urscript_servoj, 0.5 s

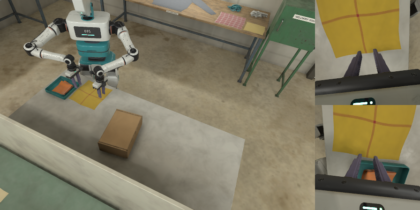R joints 76 36 -92 115 -106 83 18, 382 -103 53, 3 4 -100, 88 -47 1, 38. L joints 77 28 -89 87 -98 83 -59, 488 113 53, -3 -5 -100, -88 47 1, 38. Torso joints 403. Base. Camera 1690 448 1327, -65 7 -75, 3 100 7
servoj([1.3192, 0.6207, -1.6104, 2.0081, -1.8579, 1.4424, 0.3200]) # right
rq_move(178) # right
servoj([1.3509, 0.4925, -1.5594, 1.5126, -1.7095, 1.4447, -1.0365]) # left
rq_move(179) # left
set_torso([0.403])
set_base([0.000, 0.000, 0.0000])

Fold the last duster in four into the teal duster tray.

servoj([1.2628, 0.5964, -1.6454, 1.9536, -1.9149, 1.3913, 0.2903]) # right
servoj([1.2977, 0.4702, -1.5857, 1.4821, -1.7570, 1.3861, -1.0176]) # left
set_base([0.000, 0.000, -0.0004])
